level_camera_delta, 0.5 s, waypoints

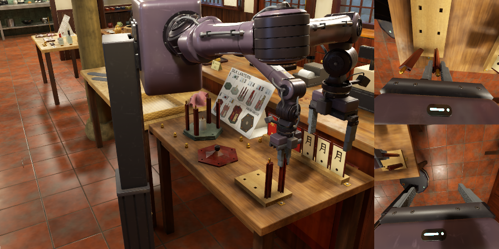R 363 428 833, 0 100 0, 45 0 -89, 110. L 335 675 1122, 0 100 0, 88 0 47, 19. Base. Camera 826, -1 41 91, 100 4 0

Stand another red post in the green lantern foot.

R500500500 L500477500500500500490 B500500500
